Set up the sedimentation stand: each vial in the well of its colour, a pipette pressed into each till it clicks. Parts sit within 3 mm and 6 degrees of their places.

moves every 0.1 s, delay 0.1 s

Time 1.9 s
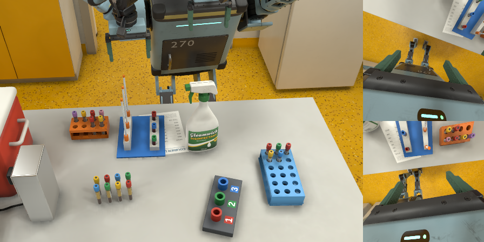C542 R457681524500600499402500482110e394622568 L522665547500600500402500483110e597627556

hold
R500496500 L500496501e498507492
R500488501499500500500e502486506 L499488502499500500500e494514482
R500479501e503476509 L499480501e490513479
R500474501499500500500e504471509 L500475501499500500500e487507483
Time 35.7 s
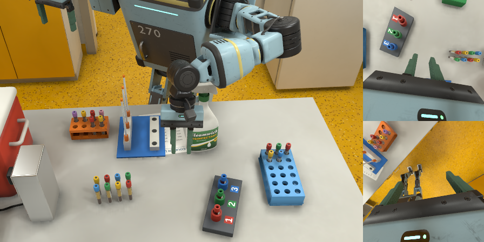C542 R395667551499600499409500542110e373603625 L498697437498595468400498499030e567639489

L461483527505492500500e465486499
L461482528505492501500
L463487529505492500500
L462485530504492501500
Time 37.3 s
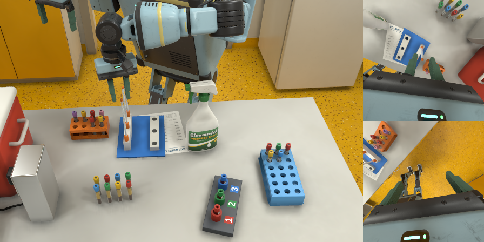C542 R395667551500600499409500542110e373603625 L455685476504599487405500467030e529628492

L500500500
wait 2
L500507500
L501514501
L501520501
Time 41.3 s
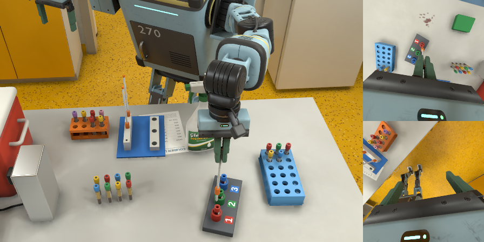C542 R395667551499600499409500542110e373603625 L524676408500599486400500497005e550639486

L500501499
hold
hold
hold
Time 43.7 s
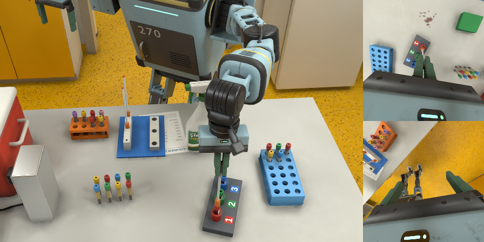C542 R395667551499600499409500542110e373603625 L524686407500599486400500497005e555644485

hold
L501500500
hold
hold
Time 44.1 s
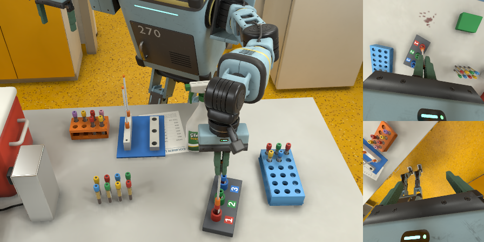C542 R395667551500600499409500542110e373603625 L524686407500599486400500497005e554643485

hold
L500505500
L500510501500500500525
L500508501
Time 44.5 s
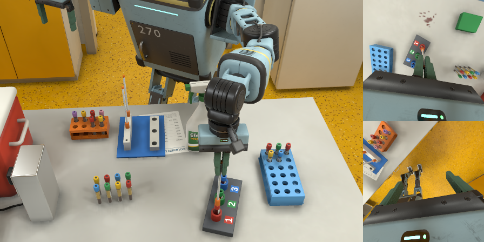C542 R395667551500600499409500542110e373603625 L524687407500599486400500497005e554643485

L500503500
hold
hold
hold
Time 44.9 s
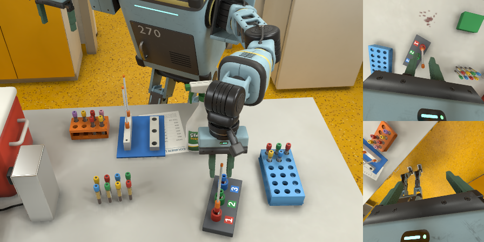C542 R395667551500600499409500542110e373603625 L524688407500599486400500497030e556644485

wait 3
L500494500
L500486500
L500477500
L498472503
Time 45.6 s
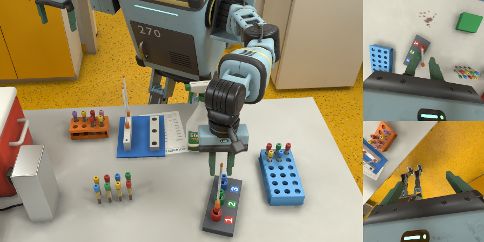C542 R395667551500600499409500542110e373603625 L524686407500599486400500497030e555643485

L489473513500499500500e500481505
L478479526500497500500e512481507
L473488535501496500500
L469494539501496500500
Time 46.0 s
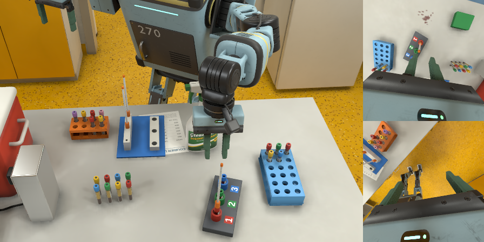C542 R395667551500600499409500542110e373603625 L519675413501599486400500495030e555636487

L467500541500496500500
L466501541500496500500
L467502541500496500500
L467503541501496501500
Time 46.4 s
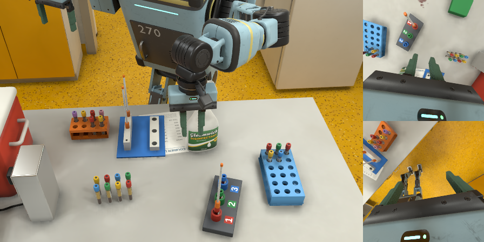C542 R395667551500600499409500542110e373603625 L505673430502599486401500489030e560633489

Re500501500 L467504541501496501500e493492502
L467505540501496500500e488491502
L467505540500496500500e485492501
L467505541500496500500e483493501
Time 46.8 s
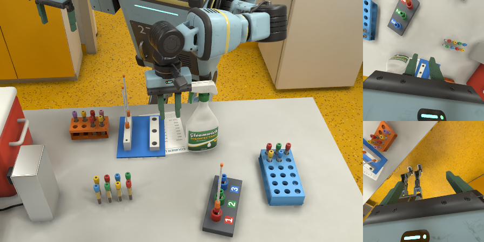C542 R395667551500600499409500542110e373603625 L491675448503599486401500483030e557630490

L467504541500496501500e483492502
L468509540501496500500e478495501
L467506540500496500500e475494502
L468509540501496500500e473496502
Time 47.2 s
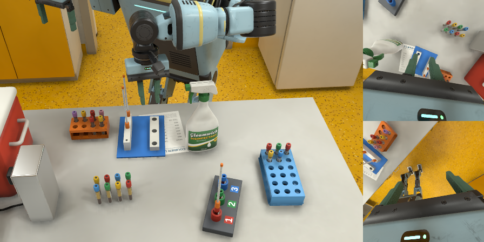C542 R395667551499600499409500542110e373603625 L476677466503599486403500477030e549626491

L468507540500496501500e472494504
L468510540500496500500e470494506
L471510536500497500500
L476511529501497500500
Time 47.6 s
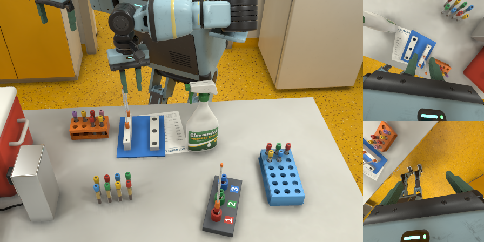C542 R395667551499600499409500542110e373603625 L462681483504599486404500471030e536624492

L485506518
L493506509
L498503503
hold
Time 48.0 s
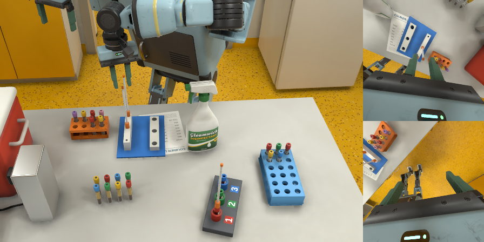C542 R395667551500600499409500542110e373603625 L454685492505599487405501468030e528624494

hold
hold
hold
L500508500
L500515500
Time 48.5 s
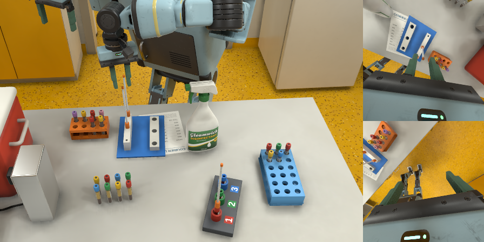C542 R395667551500600499409500542110e373603625 L454685492505599487405500468030e528624494

L501520499
L501520500
L501517500
L500511500500500501470
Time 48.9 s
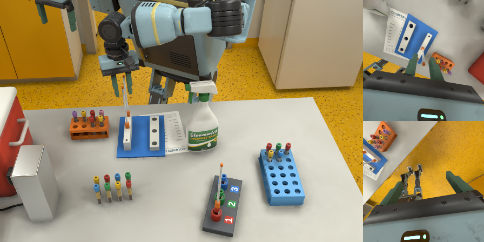C542 R395667551500600499409500542110e373603625 L454693492505599487405501468030e528628492

L500507500
hold
L500501500
hold
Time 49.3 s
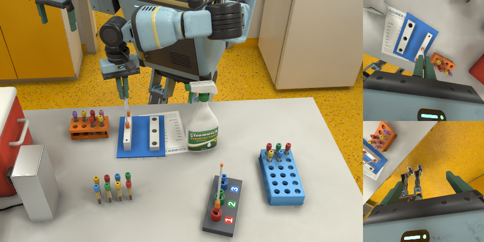C542 R395667551500600499409500542110e373603625 L454696492504599487405500468005e528629491

hold
L500494500
L500485500
L500474499e502485507
L502470498
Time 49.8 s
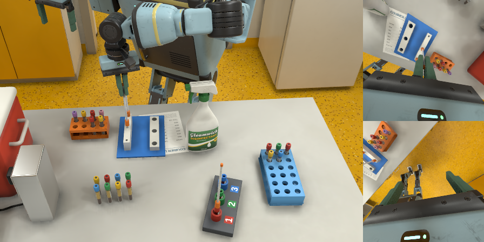C542 R395667551500600499409500542110e373603625 L454691492504599487405500468005e529628492

L513472487499501499500
L526480474500503499500
L534485465500504500500
L537490463500504500500
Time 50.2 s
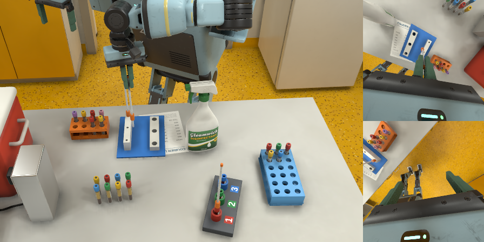C542 R395667551500600499409500542110e373603625 L462680484504599487404500471005e535624493

L538493463500505500500
L537494463500505500500e532505498
L537495463500504499500e531505500
L537495463500504499500e528505501
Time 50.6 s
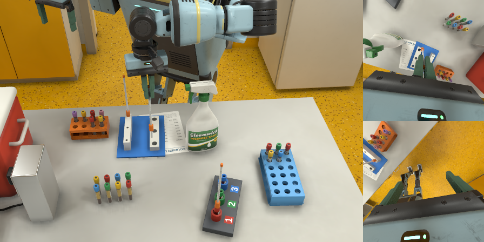C542 R395667551500600499409500542110e373603625 L479677468503599487402500478005e551626491

L537496462500504500500
L537496462499504500500
L538496463499505500500
L537497463500505499500
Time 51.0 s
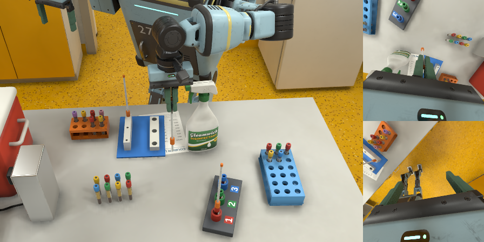C542 R395667551500600499409500542110e373603625 L495675452502599486401500484005e563630491

L537498463500504499500
L537498462499504500500
L537499462499505500500e509505501
L537500463500505499500e505504501
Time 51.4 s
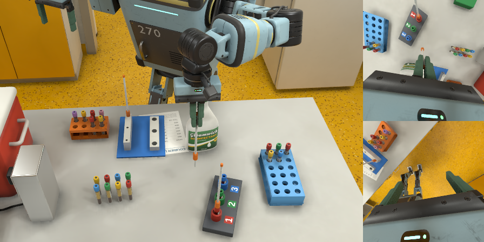C542 R395667551500600499409500542110e373603625 L512674436501599486400500491005e570634491

L533501467500504500500e502505499
L528503472500503500500
L518504482
L508503491499501499500
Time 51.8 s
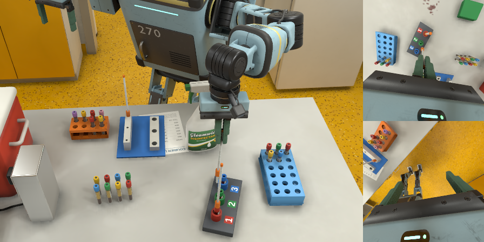C542 R395667551500600499409500542110e373603625 L526675422500599487400500497005e570636491

L502502497
hold
L500501500
hold
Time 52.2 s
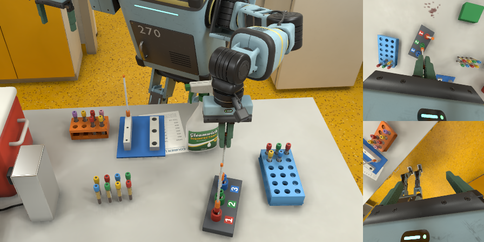C542 R395667551500600499409500542110e373603625 L527676421501599486400501497005e570637491

hold
hold
L500504500
L501510500
L501514499
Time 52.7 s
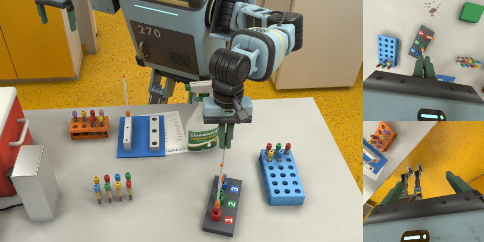C542 R395667551500600499409500542110e373603625 L527678421501599486400501497005e570637491

L500516499
L500521500
L500524501
L500523500500500501500
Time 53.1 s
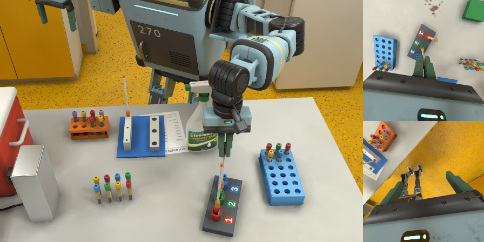C542 R395667551500600499409500542110e373603625 L527686421501599486400501497005e572640490

L500520500
L500516500
hold
L501516498
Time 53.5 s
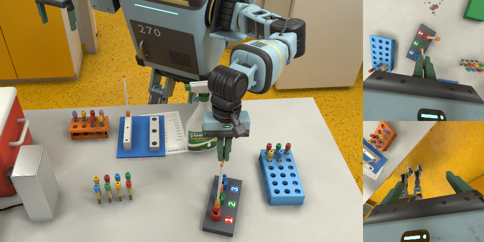C542 R395667552500600499409500542110e373603625 L527689421501599484400500497005e573642490

L502515498
L502506499
L502497499
L501493499
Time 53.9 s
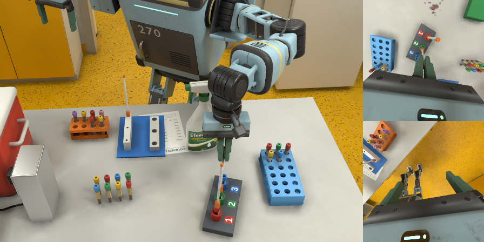C542 R395667552500600499409500542110e373603625 L527689421501599485400500497005e573643490

L500490500
L499492501
hold
L500500500
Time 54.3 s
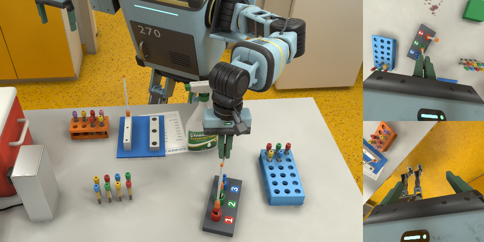C542 R395667551500600499409500542110e373603625 L527686421500599485400500497005e573641490

hold
hold
L500500500
hold
L500505500
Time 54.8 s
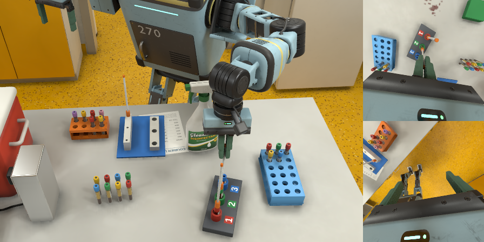C542 R395667551500600499409500542110e373603625 L527686421500599486400500497005e573641490

L500509500500500500525
L500508500
hold
L500501500
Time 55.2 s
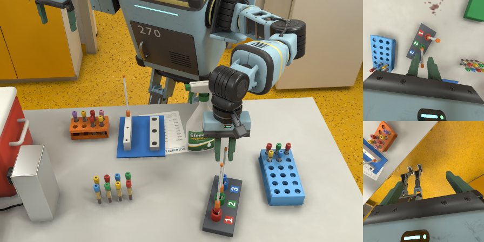C542 R395667551500600499409500542110e373603625 L527688421500599486400500497028e573642490

hold
hold
hold
hold
L500494500e498493501
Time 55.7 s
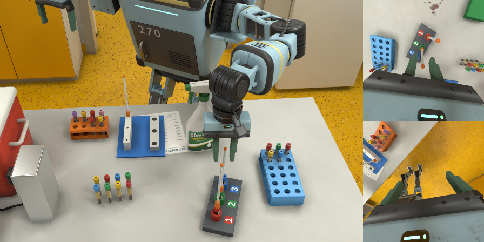C542 R395667551500600499409500542110e373603625 L527688421500599486400500497030e573642490

L500486500
L500476500
L499472503
L494477519500499500500
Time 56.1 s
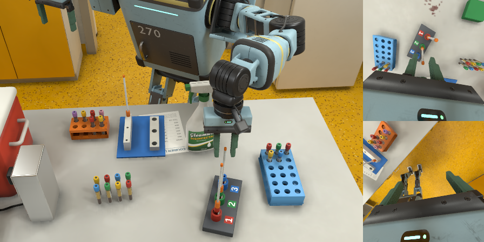C542 R395667551500600499409500542110e373603625 L527683421500599486400500497030e572639490

L488485535500497500500
L480492543500496500500
L472497545501496500500
L467500544501496500500
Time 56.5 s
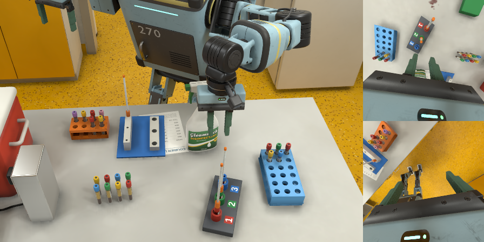C542 R395667551500600499409500542110e373603625 L522675433501599485400500494030e577636493

L465501542501496500500e492489501
L464502541500496500500
L464502542500496500500
L465504541501496500500
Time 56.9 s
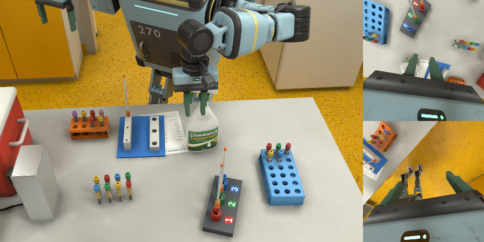C542 R395667551500600499409500542110e373603625 L507675452502599485401500488030e574632494

L464504540501496501500
L463504539501496501500e474488498
L463504539500496500500
L462504539500496500500
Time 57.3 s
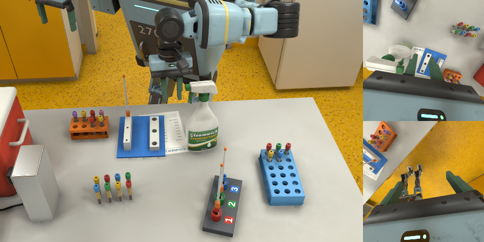C542 R395667551499600499409500542110e373603625 L491677469503599486402500482030e565628493

L463505539501496500500
L463505539500496501500e462490502
L463507538500496501500e460490504
L462507538500496500500e459492505
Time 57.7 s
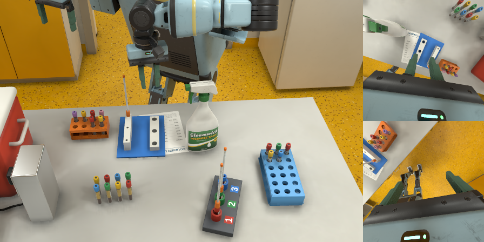C542 R395667551499600499409500542110e373603625 L475679486504599486403500476030e550623492

L462506537500496500500e457492508
L466509534501497500500e461496508
L472508528500497501500
L482507518
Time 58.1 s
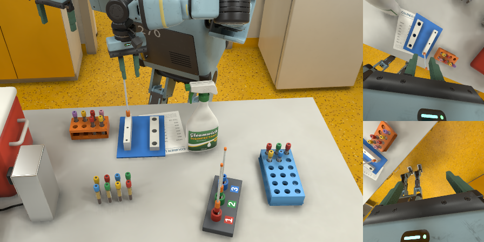C542 R395667551500600499409500542110e373603625 L458682502505599487405501470030e531620495

L492505508
L498503502
hold
hold
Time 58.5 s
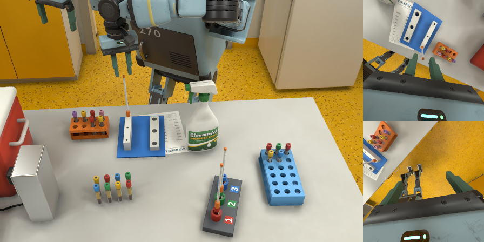C542 R395667551500600499409500542110e373603625 L453685507504599486405500468030e525620497

hold
hold
L500507500
L500515500
L500520501
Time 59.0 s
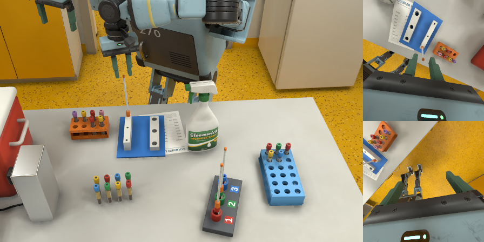C542 R395667551500600499409500542110e373603625 L453687507504599487405500468030e525621496

L500520500
L501517500
L500512500501499500470
L500506500
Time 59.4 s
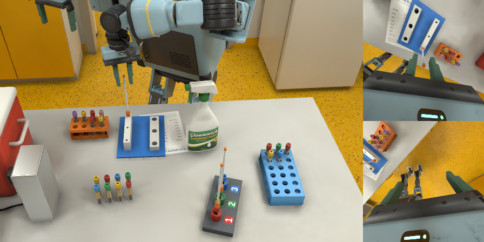C542 R395667551500600499409500542110e373603625 L453695507504599487405500468029e524625494

L500503500500500500500
hold
hold
hold
L500494500
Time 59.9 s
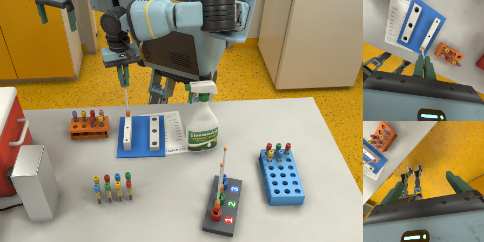C542 R395667551500600499409500542110e373603625 L453696507504599487405500468005e524626494

L500485500e503491504
L500475500e503486507
L502469498
L514472486500501500500
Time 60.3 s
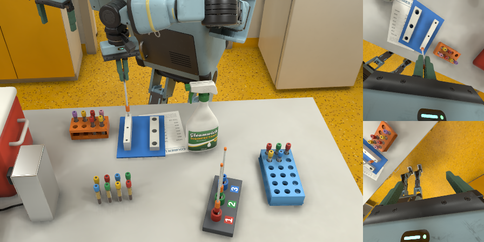C542 R395667551500600499409500542110e373603625 L453688507504599487405500468005e525622496

L528479473500503500500
L537486464500504500500
L540490462500504500500e543505493
L540493462500505499500e544505496
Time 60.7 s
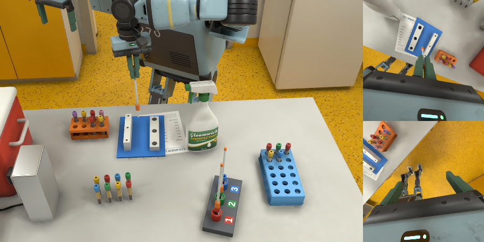C542 R395667551500600499409500542110e373603625 L466679495503599487404500472005e538621494

L539494462500505499500
L539494462500504500500
L540495461500504500500
L541496461500504499500e535510502
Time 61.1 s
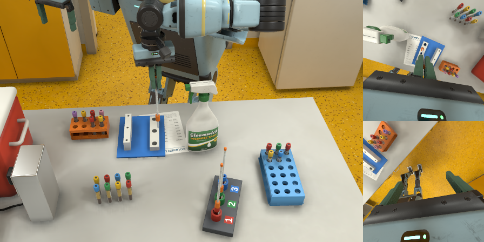C542 R395667551500600499409500542110e373603625 L483676479502599487402500479005e557625493

L540497462500504499500e532509504
L539496462499505500500e528510504
L540498461499505500500e527512504
L540496461499504500500
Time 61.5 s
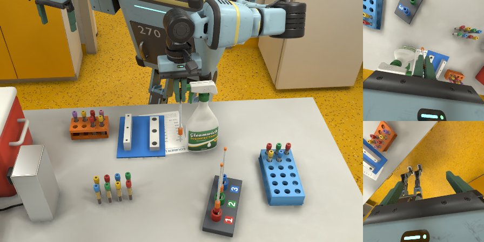C542 R395667551500600499409500542110e373603625 L501675462502599487401500486005e571630494

L540499461500504499500
L539501462500504499500
L539500462500504500500
L536501465500504500500
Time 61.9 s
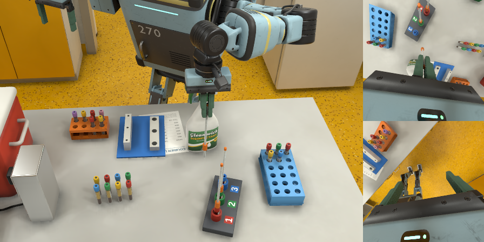C542 R395667551500600499409500542110e373603625 L519675445501599487400500492005e580635495

L531503471499504500500e506505501
L519504481e503501501
L508503491
L502500497
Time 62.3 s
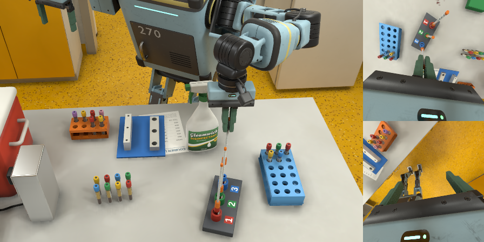C542 R395667551500600499409500542110e373603625 L530676435500599486400500496005e583638496

hold
L500501500
hold
hold
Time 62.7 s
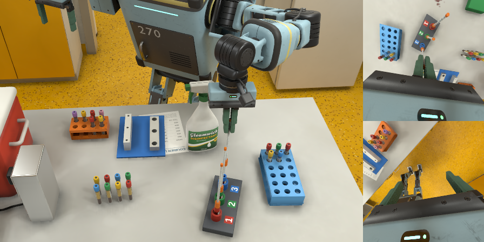C542 R395667551500600499409500542110e373603625 L531676434500599486400500496005e583638496

hold
L500505501
L501510501
L501514500
L500517500
